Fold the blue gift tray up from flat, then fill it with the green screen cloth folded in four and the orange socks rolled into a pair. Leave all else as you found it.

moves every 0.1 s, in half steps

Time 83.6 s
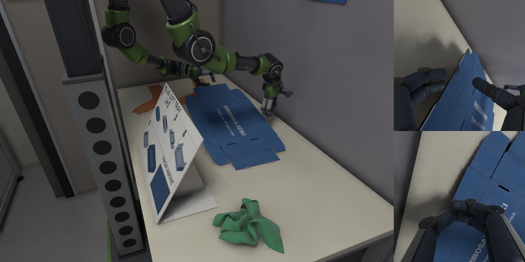C532 R574635498493600493435491424000t500506639i512496633m488497634e496547447 L516626568580560505554432451040t500529629i512472630m488472631e421552519

R509506498498502502500
R507506497
R507506497498502502500
R509504498 Lm500501499
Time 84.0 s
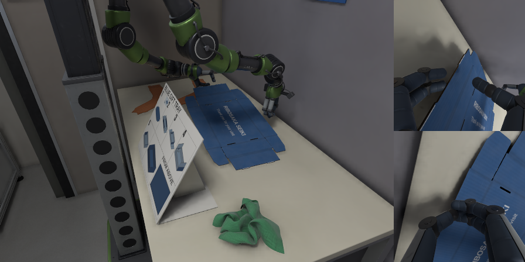C532 R575637498492599492435489425000t500505639i512496633m488497634e498546448 L516626568580560505554432451040t500529629i512472630m488472631e421552519

R509504496498502502500
R509504496 Lm500500499
R507506495498502502500
R509504498
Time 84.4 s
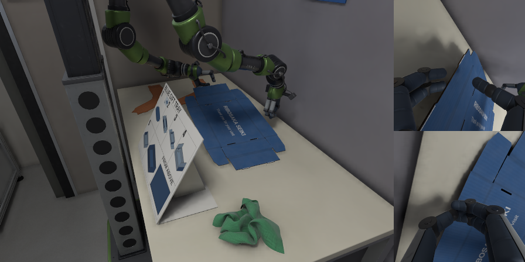C532 R577638497492599491434488426000t500505639i512496633m488497634e501545449 L516626568580560505554432451040t500529629i512472630m488472630e421552519

R509506498
R509506498498502502500
R507506497
R507504497m500515508
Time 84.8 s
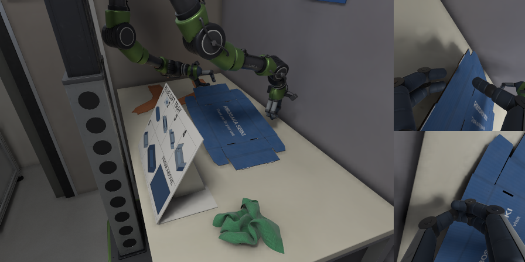C532 R578639497491599491433487427000t500505639i512496633m488497634e504544451 L516626568580560505554432451040t500529629i512472630m488472630e421552519

R507504495498500502500 Lm500500501
hold
R505502497
Lm500501500
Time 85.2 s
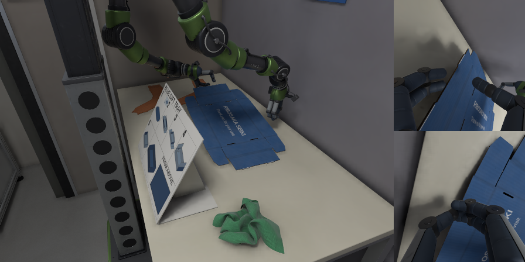C532 R579639497490599490434486427000t500506639i512496633m488497634e506542452 L516626568580560505554432451040t500529629i512472630m488471631e421552519

R500500500500502500500
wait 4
Rt500485507i500518510m500517508 Lm500501499
R498498498t500470511i500530514m500527512
Rt500450513i500546518m500552516
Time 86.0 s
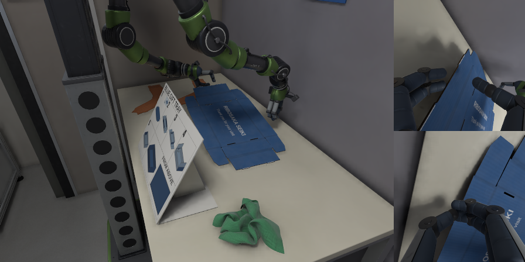C532 R580640497490599490433486427000t500505639i512496634m488497635e506542452 L516626568580560505554432451040t500529629i512472630m488472630e421552519

Rt500428510i500566516m500571514
Rt500421507i500570513m500575512
Ri500545499m500543498
Rt500478494i500525495m500519495
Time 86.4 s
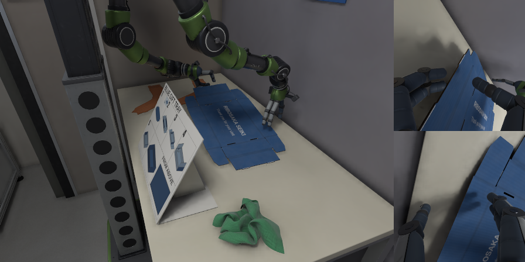C532 R580639497490599490433486427115t500432649i512562650m488567650e506542452 L516626568580560505554432451040t500529629i512472630m488472630e421552519

Ri500513496
Rt500497498
Rt500497498i500512495m500513494
Rt500496497i500518491m500518491
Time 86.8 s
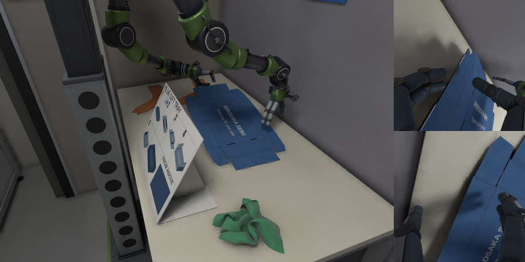C532 R580639497490599490433485427126t500424646i512574647m488574647e506542452 L516626568580560505554432451040t500529629i512472630m488472630e421552519

Rt500515504i500517490m500517490
Rt500527508i500512492m500513491
Rt500527507i500510493
Rt500528504i500508494m500507495
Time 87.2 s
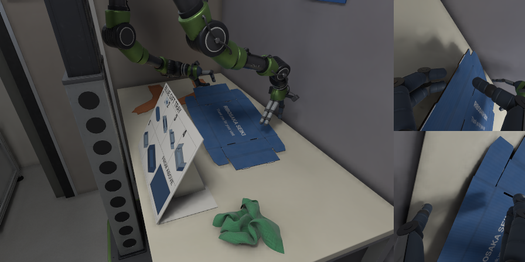C532 R580639497490599490433485427126t500445651i512594636m488591638e506542452 L516626568580560505554432451040t500529629i512472630m488472630e421552519

Rt500528501 Lm500500501
Rt500528499i500502498m500506495
Rt500527496m500506495
Rt500522495m500506495
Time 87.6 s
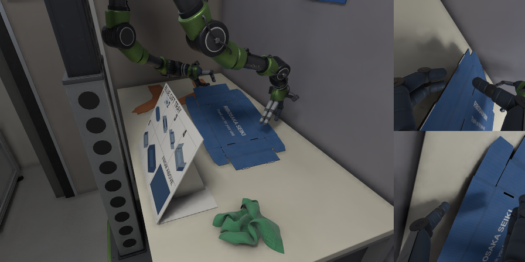C532 R580639497490599490433485427103t500477652i512599632m488596635e506542452 L516626568580560505554432451040t500529629i512472630m488472631e421552519

Rt500516494
Rt500511494 Lm500501499
Rt500508495m500501499
hold
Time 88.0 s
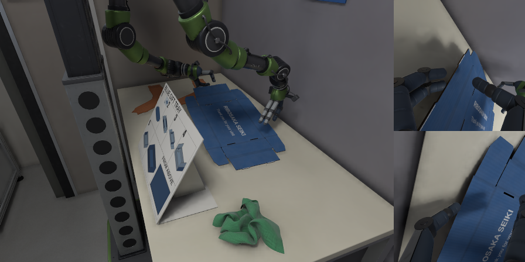C532 R580639497490599490433486427088t500495644i512599632m488601631e506542452 L516626568580560505554432451040t500529629i512472630m488472631e421552519

hold
R498502500m500498501
R498504500
R498510500
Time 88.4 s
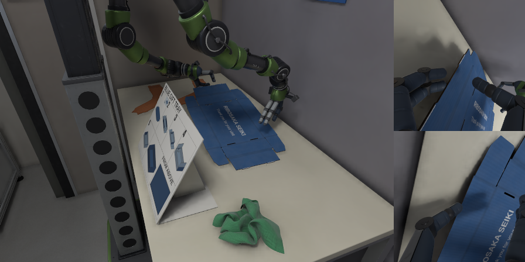C532 R580640497490599490433485427085t500497643i512599632m488599632e506542452 L516626568580560505554432451040t500529629i512472630m488472631e421552519

R497514497
R497520497
R497522497
R496522499 Lm500500499
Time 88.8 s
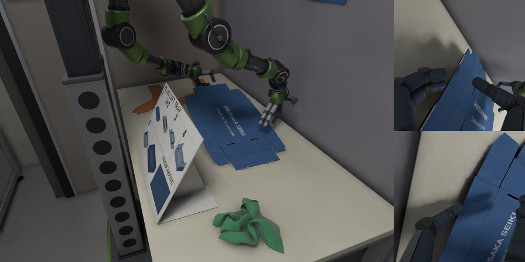C532 R579643497490599490433485427085t500497643i512599632m488599632e508541453 L516626568580560505554432451040t500529629i512472630m488472631e421552519

R496522499
R496522499
R496522499
R496522499
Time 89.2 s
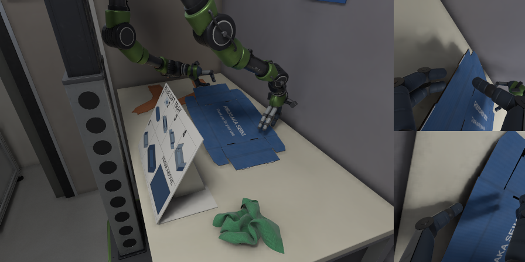C532 R579647497490599490433485427085t500497643i512599632m488599632e511539455 L516626568580560505554432451040t500529629i512472630m488472630e421552519

R495522497 Lm500500501
R495520497
R489518494
R485514493
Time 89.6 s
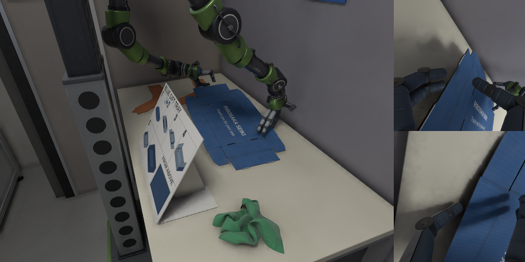C532 R578651496490599490433485427085t500497643i512599632m488599632e516535457 L516626568580560505554432451040t500529629i512472630m488471631e421552519

R481510492
R479504493
R477500493
R479498493
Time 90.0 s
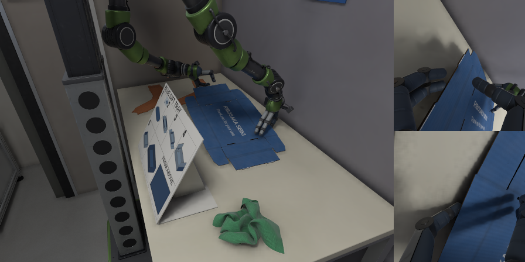C532 R575652495490599490433485427085t500497643i512599632m488599632e512538456 L516626568580560505554432451040t500529629i512472630m488471631e421552519

R483498494 Lm500501499
hold
Rt500500499
hold
Rt500500499
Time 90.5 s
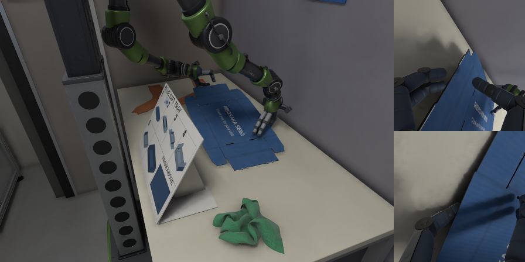C532 R574652495490599490433485427085t500497642i512599632m488599632e509540454 L516626568580560505554432451040t500529629i512472630m488472630e421552519

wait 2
L498500500500500502500
Rt500500501 L498504500
L500510500499502504500
L500516498501504506500
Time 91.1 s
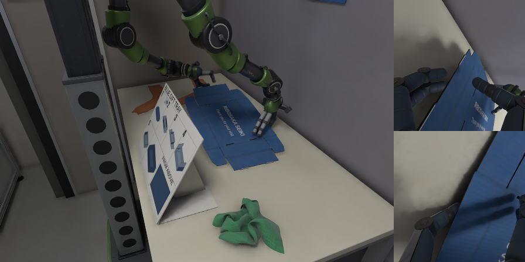C532 R574652495490599490433485427085t500497643i512599632m488599632e509540454 L516627568579561505555432451040t500529629i512472630m488472630e421552519

L500520500500506508500
L500524500502506509500m500500501
L500524500502506511500
L500524500502506511500
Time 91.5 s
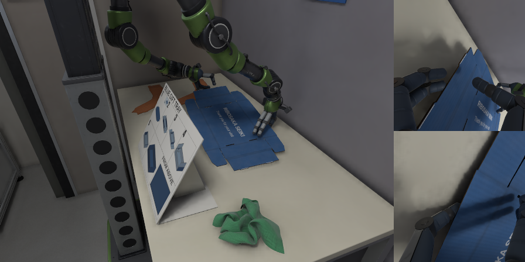C532 R574652495490599490433485427085t500497643i512599632m488599632e509540454 L516631568576565503556435449040t500529629i512472630m488472631e422552521

L500524500500506510500m500501500
Rt500500499 L500526498500506508500
L500524498500506508500
L500524500502506509500m500501499
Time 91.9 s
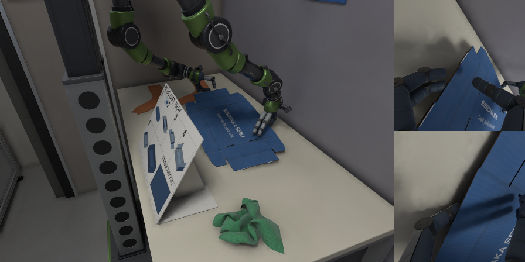C532 R574652495490599490433485427085t500497642i512599632m488599632e509540454 L516635568573568501558438447040t500529629i512472630m488472631e424553524

L500524500502506511500
L500524500502506511500
L500524498499506512500
L500524498499506514500
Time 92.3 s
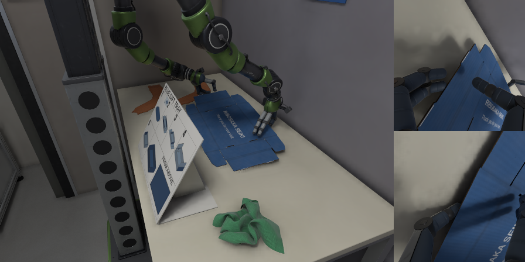C532 R574652495490599490433485427085t500497642i512599632m488599632e509540454 L516639568569572499560442444040t500529629i512472630m488472630e426553526

L500524498499506514500
L500524498499506514500
L500524500499508514500
L502524498499508514500
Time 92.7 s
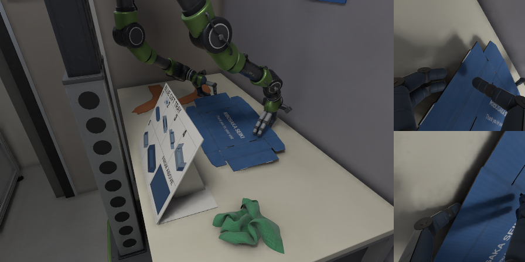C532 R574652495490599490433485427085t500497642i512599632m488599632e509540454 L516643568563577496562446442040t500529629i512472630m488473630e428554529

L500524498499508514500
L502524498499508514500m500499500
L500524498499508514500
Rt500500501 L500524500499508514500
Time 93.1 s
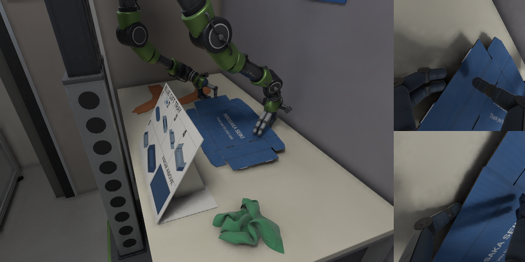C532 R574652495490599490433485427085t500497642i512599632m488599632e509540454 L517648567557582493563451440040t500529629i512472630m488472630e430554532

L500520502501510515500
L497516505501512515500
Rt500501500 L496510509501516515500
L495506513501516515500
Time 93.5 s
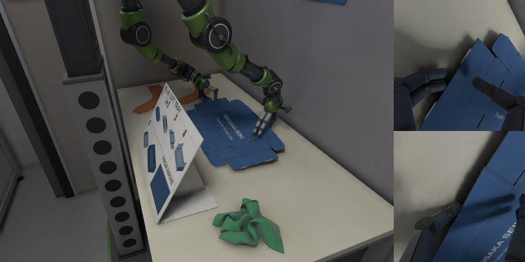C532 R574652495490599490433485427085t500497643i512599632m488599632e509540454 L516650568550586490563456436040t500529629i512472630m488472630e433554536

Rt500501499 L493502513501518515500
Rt500501498 L493500515501518513500
L493498513502514511500
L494498509501510506500
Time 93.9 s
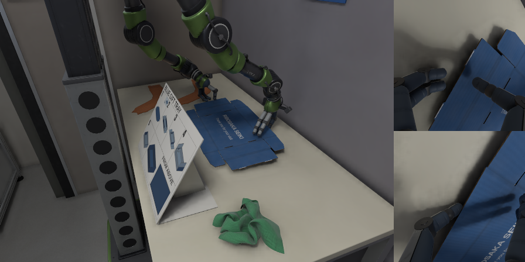C532 R574652495490599490433485427084t500497642i512599632m488599632e509540454 L515651571543589486559460430040t500529629i512472630m488472630e436554539

L495498505501506504500
Rt500499501
Rt500499502
Rt500498503
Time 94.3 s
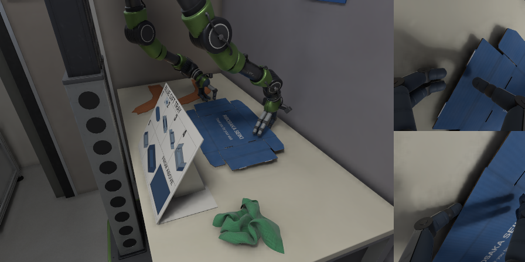C532 R574652495490599490433485427085t500496643i512599632m488599632e509540454 L515651571542590486559461429040t500529629i512472630m488472630e437554540

hold
Rt500500501
Rt500502499
Rt500502498
hold
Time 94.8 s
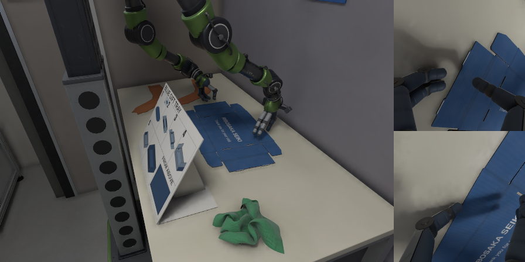C532 R574652495490599490433485427085t500497643i512599632m488599632e509540454 L515651571542590486559462429040t500529629i512472630m488472630e437554540

R498496498502500498500 L498500498500504502500
R497492497505500497500 L499500496500508502500
R495486497510500492500 L497500493501518506500
R491480496513498488500 L494500491502526509500
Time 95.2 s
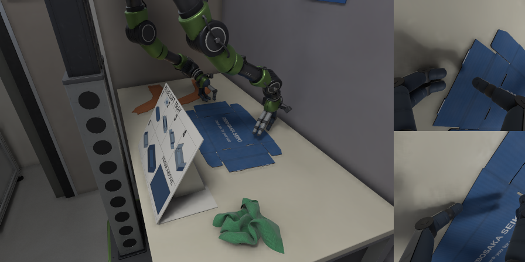C532 R574651495492599493433489427084t500497643i512599632m488599632e506542452 L515651571539590484555463426040t500529629i512472630m488472630e438554541

R487476495515498485500 L492500490502532511500
R484476497515498485500 L492500488502536511500
R478482495515500487500 L492500488502538511500
R476490497513500488500 L492500488501538513500
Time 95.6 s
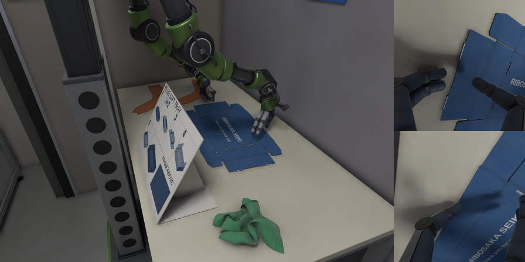C532 R572647495500600500433500426084t500497643i512599632m488599632e495548446 L514651569531593478542466416040t500529629i512472630m488472630e442553545

R472496496512500490500 L492502488503538513500
R470498498512500490500 L492502488503540513500
R468500497512500490500 L492502488503540513500
R466500497510500490500 L492502488501540513500
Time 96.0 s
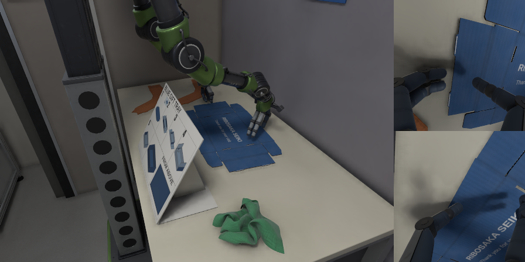C532 R567647495505600507433508426084t500497643i512599632m488599632e488551442 L512652567519595475526470408040t500529629i512472630m488472630e447552549

R468502497510500490500 L492502490501538513500
R472506498510500492500 L493502492499538512500
R478510497508500493500 L495502495499538512500
R486514499 L495502495498536512500
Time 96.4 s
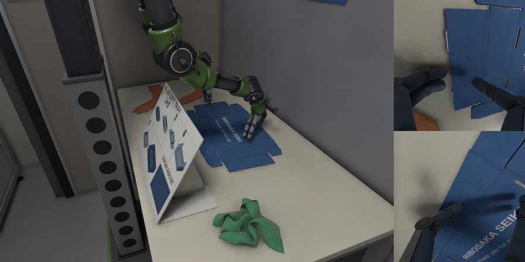C532 R563648495509599511434514427084t500497643i512599632m488599632e482552439 L511653566508596472508471405040t500529629i512472630m488472630e454549554

R492516498 L497502497498528510500
R496514499 L497502497498520508500
L497500497499512504500
hold
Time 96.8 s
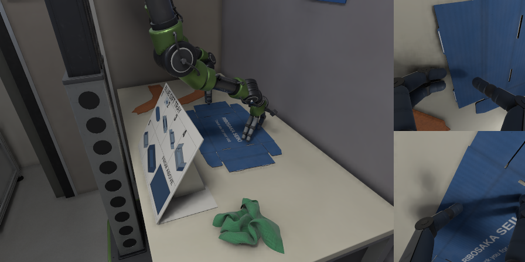C532 R563650495510599512434515427084t500497643i512599632m488599632e482552439 L511653566501596471499471404040t500529629i512472630m488472630e461546558

hold
L498498500
hold
hold
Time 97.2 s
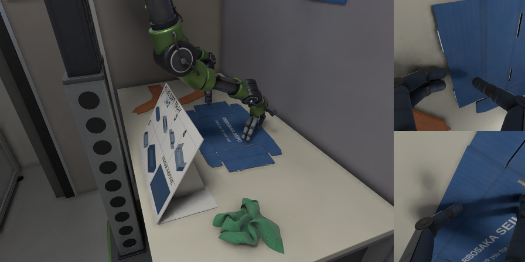C532 R563651495510599512434515427084t500497643i512599632m488599632e482552439 L511653566501596471498471404040t500529629i512472630m488472630e462546559

hold
hold
R498504498
R498506498
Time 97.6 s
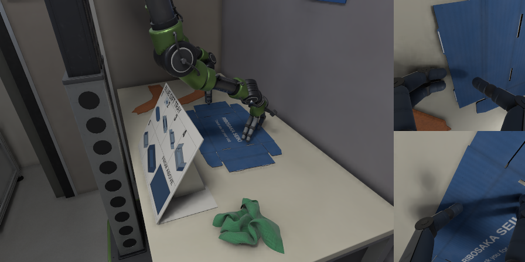C532 R563651495510599512434515427084t500497643i512599632m488599632e482552439 L511653566500596471498471404040t500529629i512472630m488472630e462546559

R498508498
R498510500 L498498498
R498512500
R498514500
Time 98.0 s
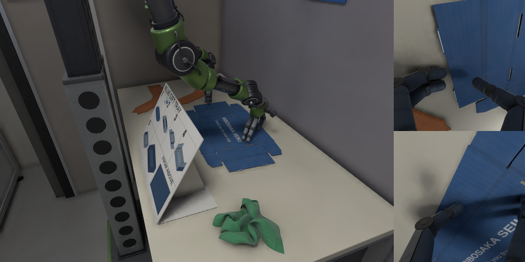C532 R563652495510599511434515427085t500498642i512601631m488600631e483552439 L511653566501596471498471404040t500529629i512472630m488472630e462546559

Rt500498501i500498502m500498503
Rt500496502i500496503m500495505
R495510495t500494503i500493505
R495508495t500492505i500492506m500492507
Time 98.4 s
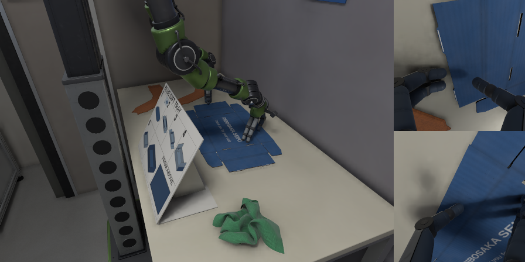C532 R563652495509599511434514427084t500499641i512600631m488600632e485552440 L510653566501596471498471404040t500529629i512472630m488472630e462546559

hold
hold
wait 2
R496508499 L500500498
R497506497 L500502498
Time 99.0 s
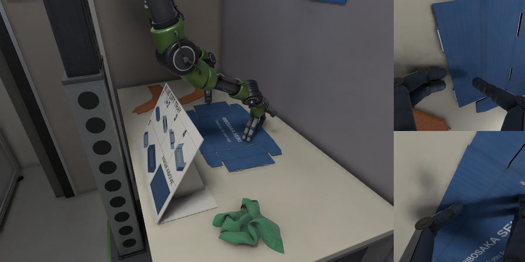C532 R563652495509599511433514427084t500498642i512598632m488599633e484552440 L510653566501596471498471404040t500529629i512472630m488472630e462546559

L501504496
R496504499
L501502494
L501502494
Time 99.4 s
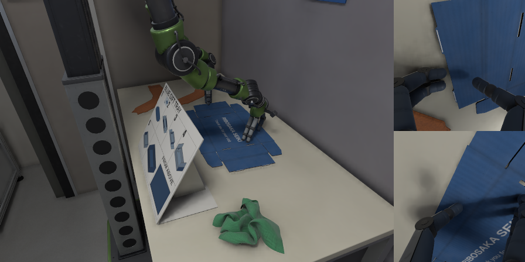C532 R563652495509599511433514427084t500497643i512598633m488598633e484552440 L511654565501596471498471404040t500529629i512472630m488472630e463546559

hold
L501500494
L501500494
L501500494
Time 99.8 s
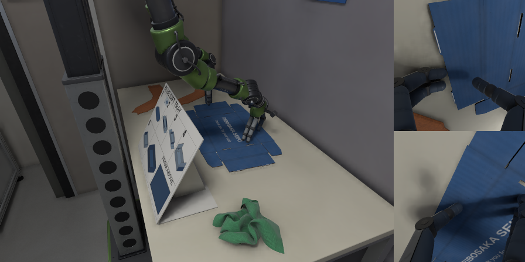C532 R563652495509599511433514427084t500497643i512597633m488598634e484552440 L511654565501596471498471404040t500529629i512472630m488472630e463546559

L499500494
L499500494
L499500494m500500501
L499500494
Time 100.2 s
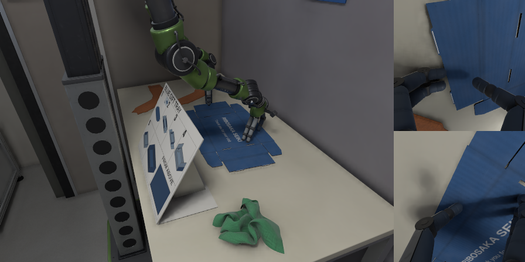C532 R563652495509599511434514427084t500497643i512597633m488598634e484552440 L511654564501596471498471404040t500529629i512472630m488472630e463546559

hold
Li500501501m500500501
hold
hold
L501502496502502500500
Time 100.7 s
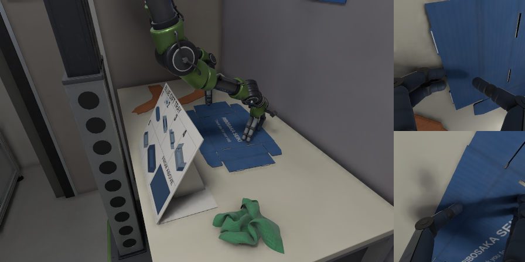C532 R563652495509599511434514427084t500497643i512597633m488598634e484552440 L511654564501596471498471404041t500529629i512471631m488472631e462546558

L501502494503502503500
L502502492503504503500i500502500
hold
L502502492
